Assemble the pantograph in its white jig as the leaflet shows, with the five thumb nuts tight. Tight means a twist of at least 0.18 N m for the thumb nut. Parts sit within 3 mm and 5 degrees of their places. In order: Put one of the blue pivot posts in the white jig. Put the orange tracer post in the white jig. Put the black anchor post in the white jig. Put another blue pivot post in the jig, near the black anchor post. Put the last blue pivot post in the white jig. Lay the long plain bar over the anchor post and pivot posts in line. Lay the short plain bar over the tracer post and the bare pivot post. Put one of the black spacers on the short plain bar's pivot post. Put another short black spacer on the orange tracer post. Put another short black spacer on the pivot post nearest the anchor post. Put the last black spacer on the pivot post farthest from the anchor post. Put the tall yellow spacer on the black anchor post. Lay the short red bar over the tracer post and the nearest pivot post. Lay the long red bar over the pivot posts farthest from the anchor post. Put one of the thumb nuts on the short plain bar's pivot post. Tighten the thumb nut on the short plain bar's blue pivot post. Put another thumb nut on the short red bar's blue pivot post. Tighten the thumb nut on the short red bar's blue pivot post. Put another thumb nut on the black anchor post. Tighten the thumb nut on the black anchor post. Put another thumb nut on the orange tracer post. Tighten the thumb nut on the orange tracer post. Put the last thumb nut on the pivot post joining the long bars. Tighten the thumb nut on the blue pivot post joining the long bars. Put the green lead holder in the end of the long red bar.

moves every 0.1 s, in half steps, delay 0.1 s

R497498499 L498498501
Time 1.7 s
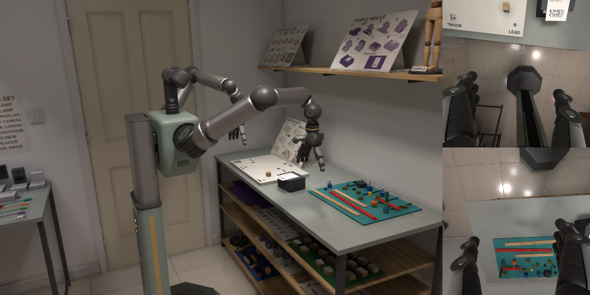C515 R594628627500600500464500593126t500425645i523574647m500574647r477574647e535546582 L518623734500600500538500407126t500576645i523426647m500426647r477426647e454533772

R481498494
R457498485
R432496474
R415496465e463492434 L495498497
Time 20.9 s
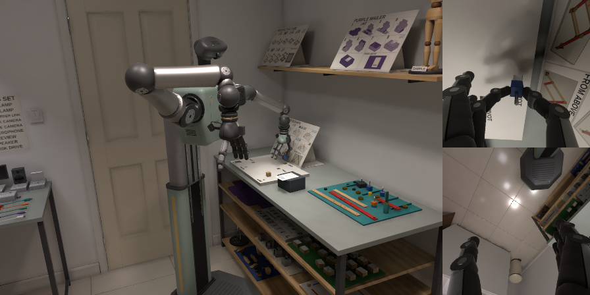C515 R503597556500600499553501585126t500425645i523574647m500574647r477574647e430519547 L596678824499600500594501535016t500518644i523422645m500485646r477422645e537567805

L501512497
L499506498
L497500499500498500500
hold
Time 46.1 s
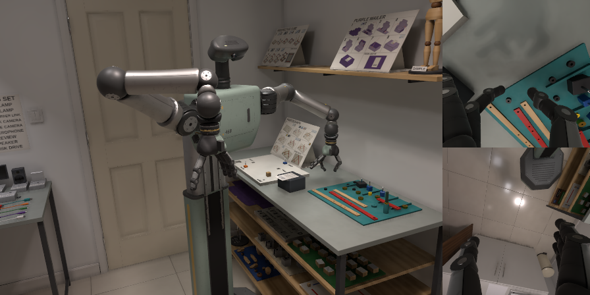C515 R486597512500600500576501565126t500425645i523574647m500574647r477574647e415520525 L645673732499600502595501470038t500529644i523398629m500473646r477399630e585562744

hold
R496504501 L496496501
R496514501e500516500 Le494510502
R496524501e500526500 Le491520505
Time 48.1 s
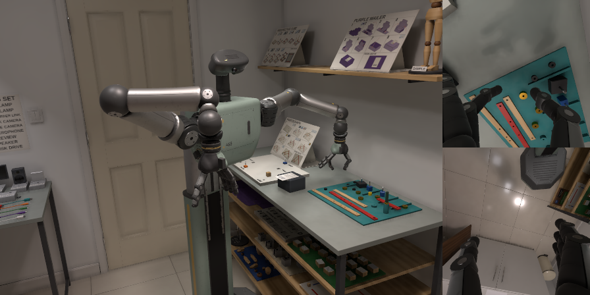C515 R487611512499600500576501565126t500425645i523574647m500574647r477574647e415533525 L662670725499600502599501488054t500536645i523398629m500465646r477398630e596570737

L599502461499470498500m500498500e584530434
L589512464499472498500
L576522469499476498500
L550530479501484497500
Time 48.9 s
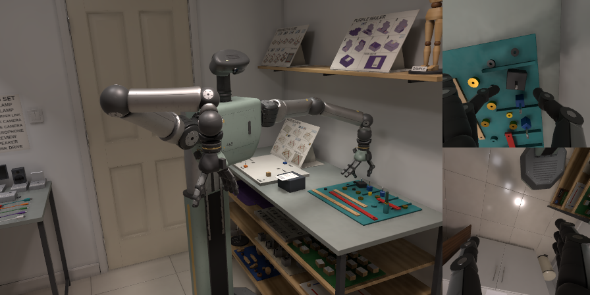C515 R487611512499600500576501565126t500425645i523574647m500574647r477574647e415533525 L685678716500600501599500511058t500539644i523398629m500463646r477398630e617579717

hold
hold
hold
L499498498
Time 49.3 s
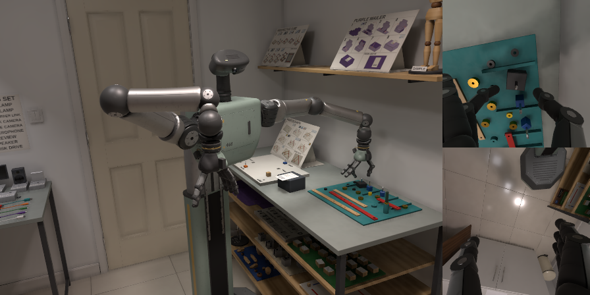C515 R487611512499600500576501565126t500425645i523574647m500574647r477574647e415533525 L685678716500600501599500511058t500539644i523398629m500463646r477398630e617579717

L499498498500498500500
hold
L496496501500500500500
hold
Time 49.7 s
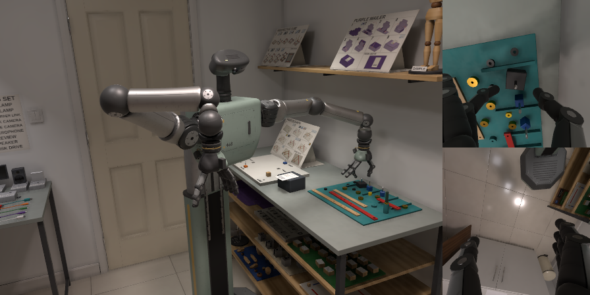C515 R487611512499600500576501565126t500425645i523574647m500574647r477574647e415533525 L686678716500600501599500512058t500539644i523398629m500463646r477398630e617579717

hold
L496520499500502500500
L495540497
L495546497
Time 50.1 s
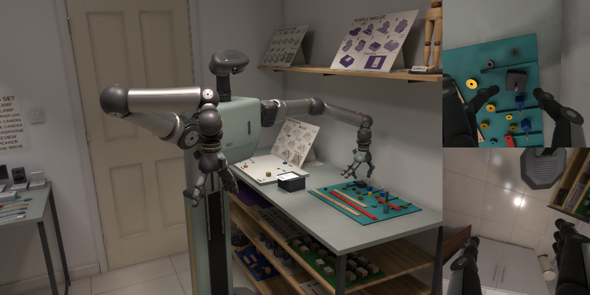C515 R487611512500600500576501565126t500425645i523574647m500574647r477574647e415533525 L685681716500600501599500511058t500539644i523398629m500463646r477398630e617579716

L497538499
L498522501
hold
L496498499
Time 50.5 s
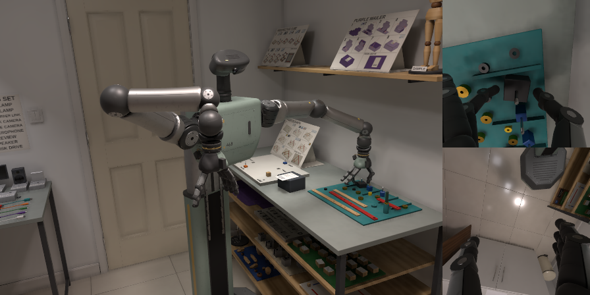C515 R487611512499600500576501565126t500425645i523574647m500574647r477574647e415533525 L685688716500600501599500511058t500539644i523398629m500463646r477398630e619582713

Lt500498500m500502500r500499499
Lt500495500m500505500
L498498501t500492500m500508500
Lt500489500m500511500
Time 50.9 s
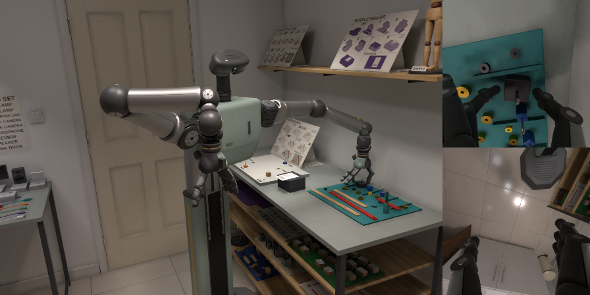C515 R487611512499600500576501565126t500425645i523574647m500574647r477574647e415533525 L685688716500600501599500511051t500535645i523398629m500467646r477399631e619582714

Lt500489500m500512500
Lt500499500m500502500
Lt500494498i500502501m500510497r500500499
Lt500487496i500504504m500521492r500503502
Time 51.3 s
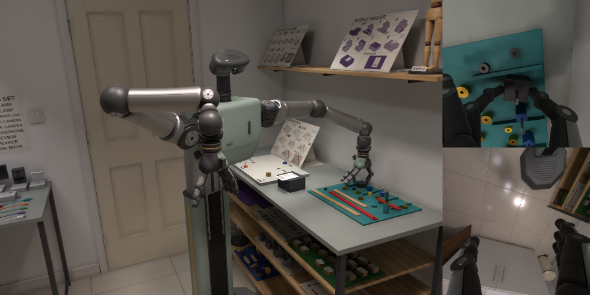C515 R487611512499600500576501565126t500425645i523574647m500574647r477574647e415533525 L685688716500600501599500511041t500531645i523398630m500472647r477400631e619582714

L498496501t500481494i500507506m500528489r500506505
L498484501i500507506m500526490r500506505
L497468499t500480494i500507505m500528490r500505503
L496442499i500506504r500504503
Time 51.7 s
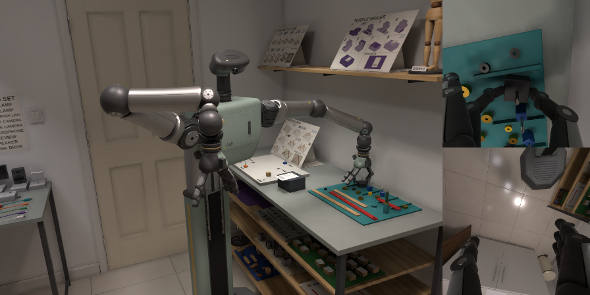C515 R487611512499600500576501565126t500425645i523574647m500574647r477574647e415533525 L685687716499600501599500511038t500530644i523405636m500474646r477407637e619582714

L491422499i500505503
L470424491i500506504r500505503
L448442483i500506504r500502501
L443466481
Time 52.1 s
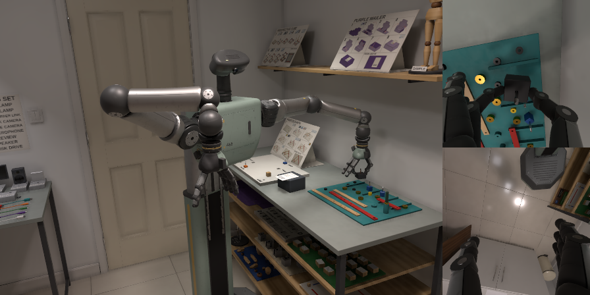C515 R487611512499600500576501565126t500425645i523574647m500574647r477574647e415533525 L680672714500600501599500511038t500529644i523413641m500474646r477413641e611575724

L450486483r500502501
L471496489r500504502
hold
Li500499499r500504502
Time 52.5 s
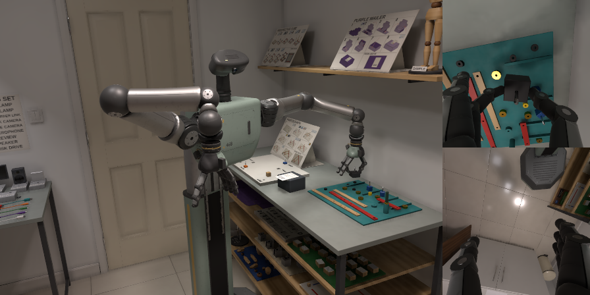C515 R487611512499600500576501565126t500425645i523574647m500574647r477574647e415533525 L673671711500600501599500511038t500529644i523416643m500473646r477415642e607573728

Lr500504502
hold
Li500502501r500503501
L496494501
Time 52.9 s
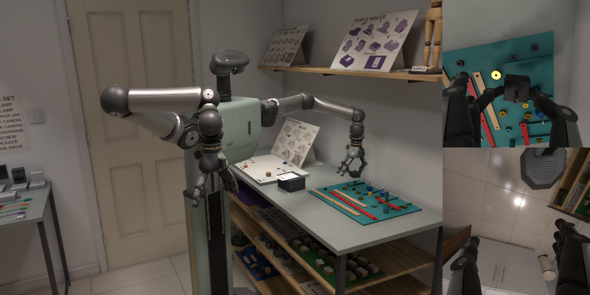C515 R487611512499600500576501565126t500425645i523574647m500574647r477574647e415533525 L673671711500600501599500511038t500529644i523415642m500473646r477419644e607573728

L496494501i500503502r500503501
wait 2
Li500500499
B496501506
B489503518
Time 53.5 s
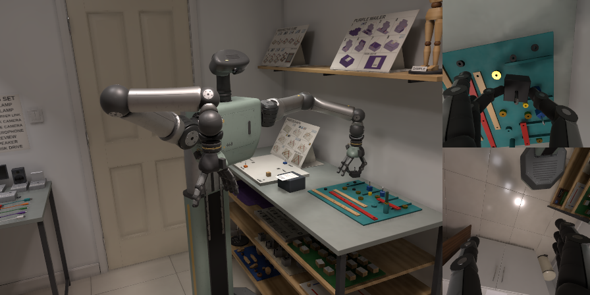C515 R487611512499600500576501565126t500425645i523574647m500574647r477574647e415533525 L673671711499600501599500511038t500529644i523419644m500474646r477422645e606573729

Li500503501 B481506532
B474508543
B468509553
B463509562
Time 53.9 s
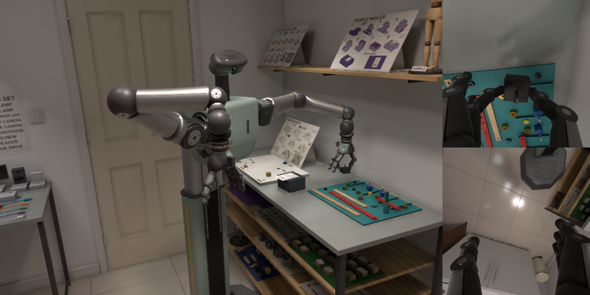C515 R496611520500600500569501573126t500425645i523574647m500574647r477574647e425534527 L661671739499600501598500521038t500529644i523421644m500474646r477422645e589573753

B459510569
B456511575
B454511577
B455511575
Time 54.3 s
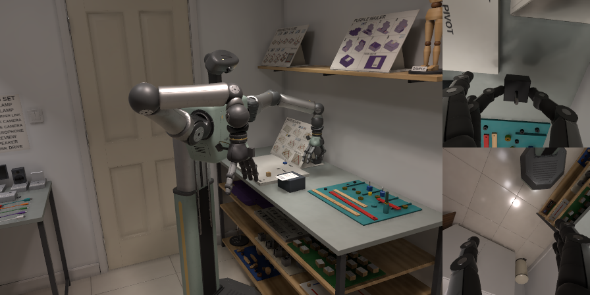C515 R511611538499600500554501584126t500425645i523574647m500574647r477574647e438533530 L632671782499600501592501539038t500529644i523421644m500474646r477422645e564573780

B456511574
R495500497 B460510568
B463509562
B469508552
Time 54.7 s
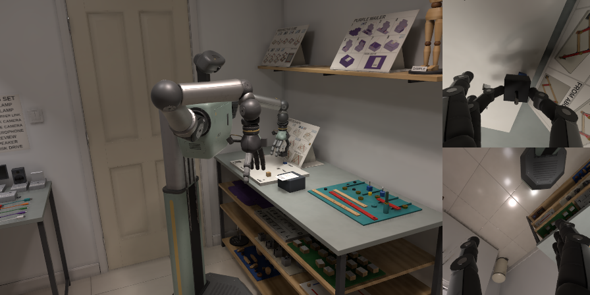C515 R523610562500600499534501594126t500425645i523574647m500574647r477574647e454533538 L588671827499600500581501558038t500529644i523421644m500474646r477422645e522573809

B476507542
B483505529
B491503516
hold
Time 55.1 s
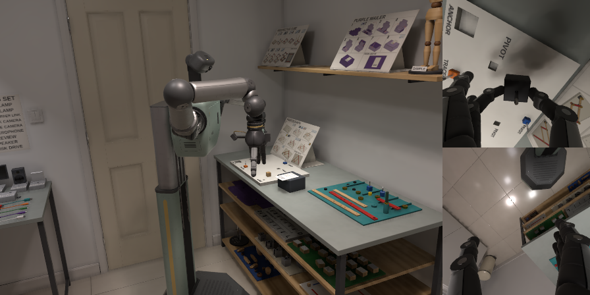C515 R527610577500600499522501598126t500425645i523574647m500574647r477574647e462533544 L557671848499600500573500568038t500529644i523421644m500474646r477422645e495573822

hold
hold
hold
hold
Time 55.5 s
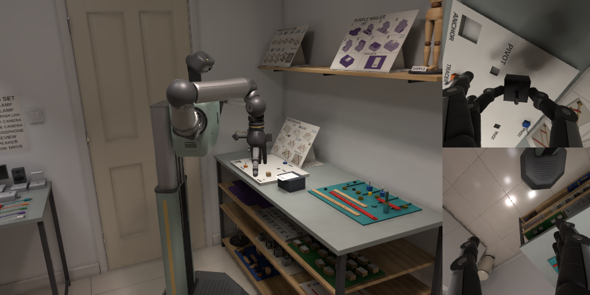C515 R529611577500600500521501598126t500425645i523574647m500574647r477574647e463533545 L556671849499600501573500569038t500529644i523421644m500474646r477422645e493573823

hold
hold
hold
hold
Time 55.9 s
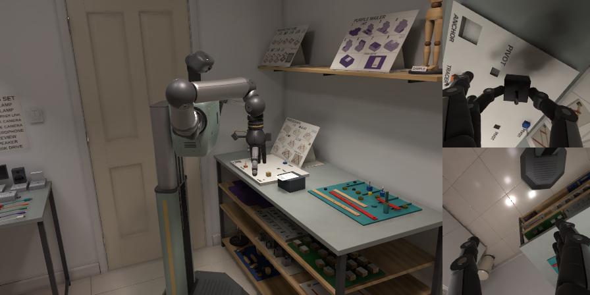C515 R528611578500600499521501598126t500425645i523574647m500574647r477574647e463533545 L556671850499600500573500569038t500529644i523421644m500474646r477422645e493573823

hold
L463498497500510500500
L427502497500520500500
L406504497500526500500
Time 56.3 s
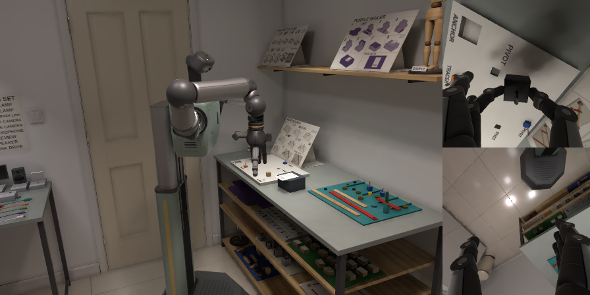C515 R528611578500600499521501598126t500425645i523574647m500574647r477574647e463533545 L554671849499600500575501567038t500529644i523421644m500474646r477422645e491573823

L403504494500528500500
L403508494498528501500e425482495
L405512493498528501500e428486492
L418518495499524498500e442480490
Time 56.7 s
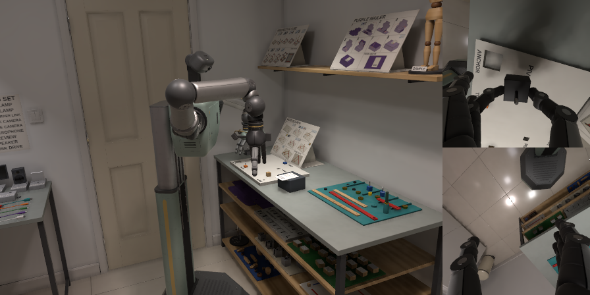C515 R528611578500600499521501598126t500425645i523574647m500574647r477574647e463533545 L531674849499600500588501548038t500529644i523421644m500474646r477422645e470567822

L427522497500520500500e457484491
L453524497498512501500
L476526497500506500500
L491516499
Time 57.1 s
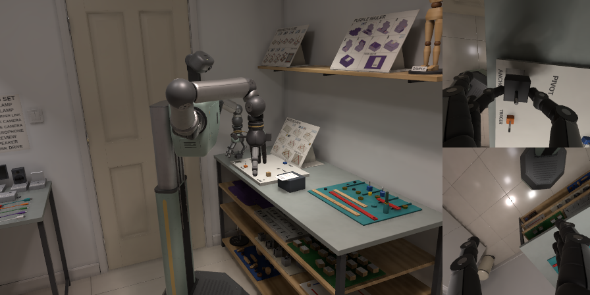C515 R528611578500600499521501598126t500425645i523574647m500574647r477574647e463533545 L518680848499600500593501537038t500529644i523421644m500473646r477422645e465565821

hold
L497494499500500500500
hold
L497496497
